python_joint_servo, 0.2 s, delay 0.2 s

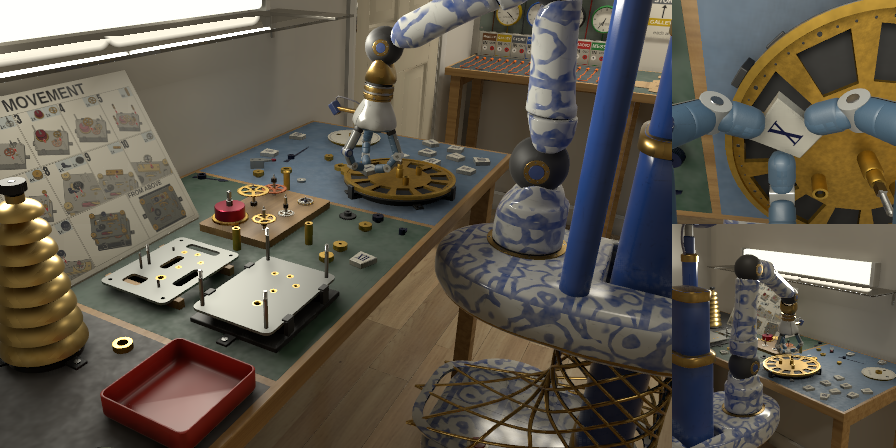R joints -8 -3 7 123 3 55 129, 382 96 837, 6 6 -100, -44 -89 -8, 29, tips 0 -21 131, 21 10 132, -20 10 132. Torso joints 320. Base. Camera -143 1204 1269, 43 -80 -41, -88 -48 2
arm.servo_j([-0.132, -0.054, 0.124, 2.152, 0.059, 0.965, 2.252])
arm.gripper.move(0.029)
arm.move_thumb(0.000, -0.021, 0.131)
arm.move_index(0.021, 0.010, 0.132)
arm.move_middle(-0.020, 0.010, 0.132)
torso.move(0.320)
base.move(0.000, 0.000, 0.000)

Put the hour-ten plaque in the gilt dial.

arm.servo_j([-0.134, -0.048, 0.125, 2.168, 0.066, 0.942, 2.246])
arm.gripper.move(0.014)
arm.move_index(0.012, 0.009, 0.128)
arm.move_middle(-0.011, 0.008, 0.128)
